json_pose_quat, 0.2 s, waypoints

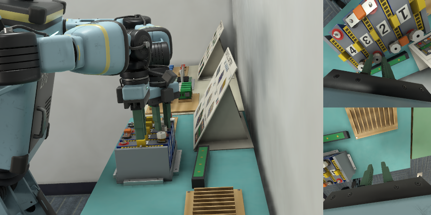R 376 -330 207, 0 -2 -100, -10 -99 2, 24. L 426 -52 136, 0 -1 -100, 79 61 0, 24. Base. Camera 440 -1474 572, -1 97 -26, 100 -1 -9
{"right": {"position": [0.376, -0.330, 0.207], "rotation": [0.009, 0.999, -0.051, 0.002], "gripper": 0.024}, "left": {"position": [0.426, -0.052, 0.136], "rotation": [0.002, 0.442, 0.897, -0.002], "gripper": 0.024}, "base": [0.000, 0.000, 0.000]}

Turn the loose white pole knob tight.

{"right": {"position": [0.376, -0.330, 0.208], "rotation": [0.003, 0.999, -0.052, 0.001]}, "left": {"position": [0.425, -0.051, 0.135], "rotation": [0.004, 0.649, 0.761, 0.001], "gripper": 0.019}}
